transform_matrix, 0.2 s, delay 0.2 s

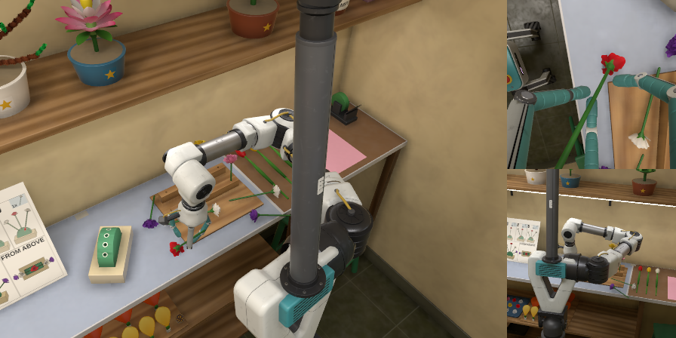R 419 -7 98, 17 -1 -99, 75 -65 14, 24, tips 0 -9 200, 33 19 200, -8 5 200. Base. Camera -251 414 1152, 51 -50 -70, -66 -75 5
matrix: 0.643 0.747 0.171 0.419 0.759 -0.651 -0.013 -0.007 0.101 0.138 -0.985 0.098; gripper: 0.024; thumb: 0.000 -0.009 0.200; index: 0.033 0.019 0.200; middle: -0.008 0.005 0.200
base: 0.000 0.000 0.000

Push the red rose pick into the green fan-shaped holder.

matrix: 0.643 0.747 0.171 0.423 0.759 -0.651 -0.013 -0.007 0.102 0.138 -0.985 0.099; thumb: 0.000 -0.008 0.199; middle: -0.009 0.005 0.200
